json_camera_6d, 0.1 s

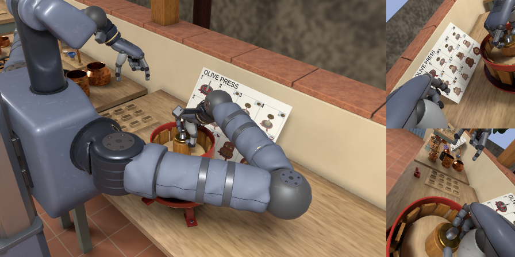R -29 33 1049, -19 80 57, -42 -59 69, 26, tips 16 19 107, 16 76 108, 6 45 63, -10 42 56, -22 42 51. L -202 -172 1155, -4 83 56, -98 6 -17, 55, tips 15 1 125, 15 -94 126, 6 -44 74, -10 -40 66, -22 -40 59. Base. Camera 833, 4 -83 -56
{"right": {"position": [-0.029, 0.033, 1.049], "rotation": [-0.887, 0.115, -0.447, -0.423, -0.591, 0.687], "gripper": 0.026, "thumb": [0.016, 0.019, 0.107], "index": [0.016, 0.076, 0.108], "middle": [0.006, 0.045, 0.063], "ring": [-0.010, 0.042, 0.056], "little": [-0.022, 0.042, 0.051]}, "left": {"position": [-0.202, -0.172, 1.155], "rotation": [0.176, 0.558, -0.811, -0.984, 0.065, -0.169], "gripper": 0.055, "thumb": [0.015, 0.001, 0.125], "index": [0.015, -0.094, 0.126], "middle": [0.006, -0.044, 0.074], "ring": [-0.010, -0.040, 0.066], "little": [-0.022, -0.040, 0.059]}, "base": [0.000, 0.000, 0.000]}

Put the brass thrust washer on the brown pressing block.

{"right": {"position": [-0.029, 0.033, 1.049], "rotation": [-0.887, 0.115, -0.447, -0.423, -0.591, 0.687], "gripper": 0.023, "thumb": [0.016, 0.020, 0.107], "index": [0.016, 0.075, 0.108], "middle": [0.006, 0.045, 0.064], "ring": [-0.010, 0.043, 0.056], "little": [-0.022, 0.042, 0.051]}, "left": {"position": [-0.202, -0.172, 1.155], "rotation": [0.176, 0.558, -0.811, -0.984, 0.065, -0.169], "gripper": 0.049, "thumb": [0.015, -0.005, 0.125], "index": [0.015, -0.088, 0.126], "middle": [0.006, -0.044, 0.073], "ring": [-0.010, -0.040, 0.066], "little": [-0.022, -0.040, 0.059]}, "base": [0.000, 0.000, 0.000]}
